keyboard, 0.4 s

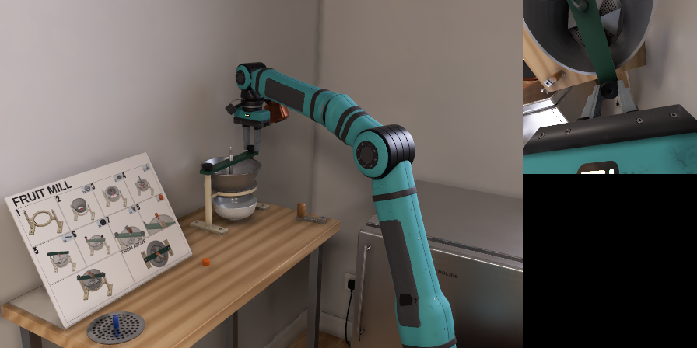R -26 486 1757, 0 100 0, -81 0 59, 28. Camera 689, 0 31 95, 100 -1 0

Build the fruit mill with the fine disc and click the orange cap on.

> e46 x10
